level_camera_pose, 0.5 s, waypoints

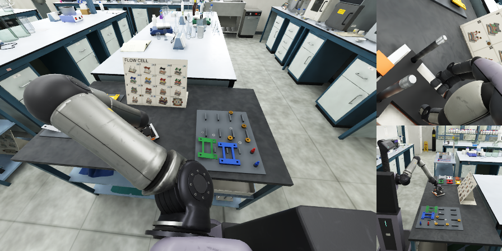R -255 553 441, -1 100 0, -49 0 87, 27, tips 13 22 103, 20 61 104, 5 61 104, -8 36 49. Base. Head -86 49. Camera 603, 0 75 66, 100 0 0
R436638360499600500451500587027t500500500i500500500m500500500r500500500 B500500500 E500500

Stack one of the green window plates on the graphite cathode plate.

R436637360498600501451499587051t499486501i500511501m500511501r500499506
